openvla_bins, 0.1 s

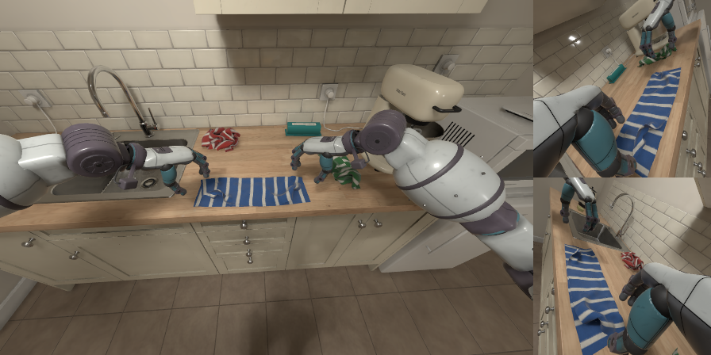R 138 -20 610, -13 62 77, -76 -56 32, 66, tips 22 15 153, 30 101 155, 6 101 155. L -236 11 572, 10 60 80, -63 66 -41, 66, tips 21 -15 153, 30 -101 154, 6 -101 155. Base. Head -5 45. Camera 1448, 0 -71 -71

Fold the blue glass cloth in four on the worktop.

127 128 129 127 130 129 140 128 130 128 128 126 128 128 126 128 130 127 130 127 126 126 138 128 126 128 128 130 128 128 130 128 128 128 128 128 128
